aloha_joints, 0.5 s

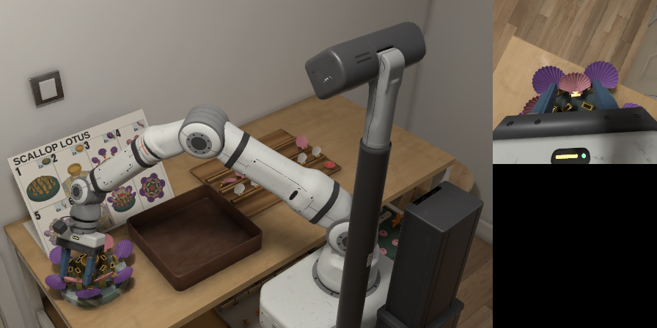R joints -39 53 78 39 50 -105, 512 501 87, -23 43 -87, 88 47 0, 60. Torso joints 512. Base. Camera -575 844 1205, 62 -52 -59, -64 -77 0
[-0.678, 0.918, 1.365, 0.673, 0.875, -1.829, 0.54, 0.512, 0.000, 0.000, 0.000]

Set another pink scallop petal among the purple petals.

[-0.622, 0.810, 1.456, 0.653, 0.914, -1.846, 0.54, 0.512, 0.000, 0.000, 0.000]
